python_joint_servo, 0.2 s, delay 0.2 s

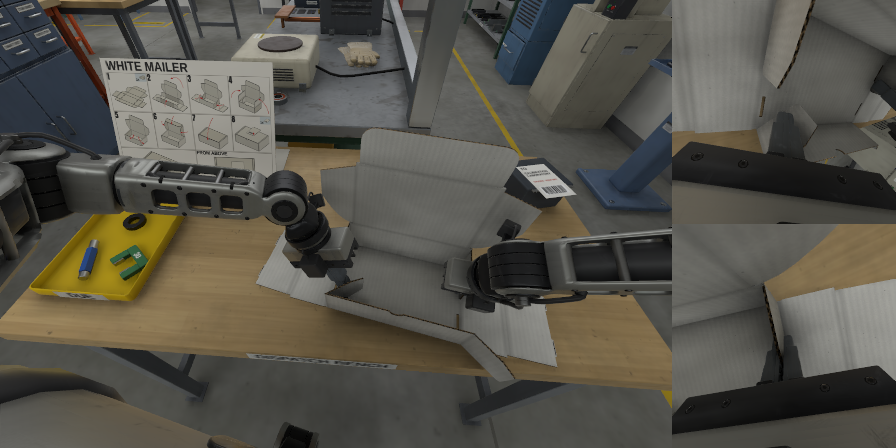R joints 92 34 -128 114 -132 57 -80, 425 -144 821, 38 0 -92, -1 -100 0, 2. L joints 68 46 -93 113 78 -56 65, 367 77 845, -1 -42 -91, -1 -91 42, 0. Torso joints 429. Base. Head 16 49. Camera 114 21 1300, 64 18 -75, 27 -96 0
right.servo_j([1.605, 0.595, -2.234, 1.998, -2.310, 0.997, -1.397])
right.gripper.move(0.002)
left.servo_j([1.178, 0.801, -1.625, 1.974, 1.363, -0.976, 1.135])
left.gripper.move(0.000)
torso.move(0.429)
base.move(0.000, 0.000, 0.000)
head.move(0.271, 0.850)

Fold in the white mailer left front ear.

right.servo_j([1.594, 0.585, -2.241, 1.978, -2.290, 0.975, -1.422])
right.gripper.move(0.000)
left.servo_j([1.162, 0.730, -1.667, 2.053, 1.228, -0.971, 1.326])
